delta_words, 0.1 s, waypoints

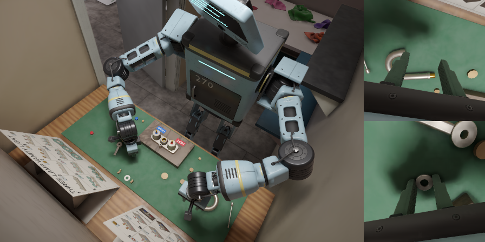R -177 1035 532, 0 100 0, -32 0 95, 27. L 103 915 250, -1 100 0, -84 0 54, 50. Base. Camera 1058, 6 81 58, 100 -7 0

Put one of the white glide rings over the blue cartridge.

R right 9 up 46 away 5 tipaway 0 close 5 L up 1 tipaway 0 B500501500
